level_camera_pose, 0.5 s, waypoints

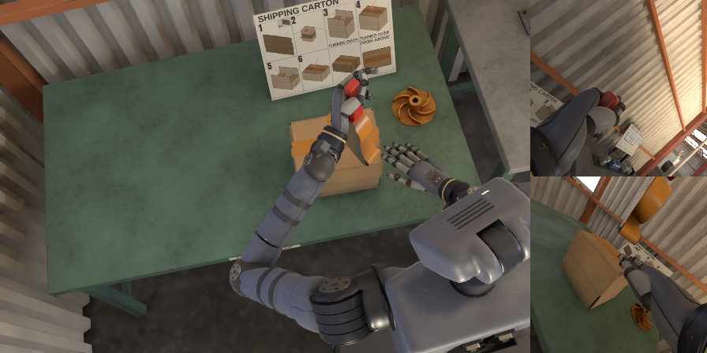R 204 1493 576, -32 90 28, -62 -42 66, 29, tips 56 104 74, 27 143 97, 4 153 102, -18 145 98, -40 123 85. L 113 1124 667, 92 -18 35, 39 24 -89, 0, tips 38 -79 96, 25 -74 127, 5 -36 71, -8 -31 69, -21 -34 94. Base. Camera 1674, -11 92 37, 99 12 0
R551873394468590528438458566029t500500500i500500500m500500500r500500500l500500500 L528781417592482535539524411000t500500500i500500500m500500500r500500500l500500500 B500500500

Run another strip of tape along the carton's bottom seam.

R560860406448585499442465573029t499500500l500499501 L540781411596485522526529408000t497488487i500506500m500500496r500499498l501500500
